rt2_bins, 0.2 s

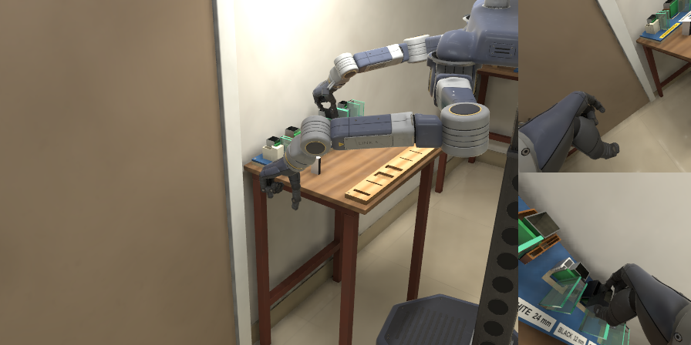R 585 -213 114, -8 -36 -93, 98 -19 -1, 14, tips 16 26 124, 16 65 126, 7 45 63, -11 43 56, -22 42 51. L 390 539 179, 0 0 -100, -96 26 0, 43, tips 15 -7 125, 15 -86 125, 6 -43 74, -10 -40 66, -21 -39 59. Base. Camera -155 1599 880, 44 -77 -46, -88 -48 -3

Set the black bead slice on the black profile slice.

0 127 122 129 154 124 128 255 128 128 128 128 128 128 128 128 128 128 128 128 128 128 128 128 128 128 128 128 128 140 128 128 128 128 128 128 128 128 128 128 128 128 128 128 128 128 128 128
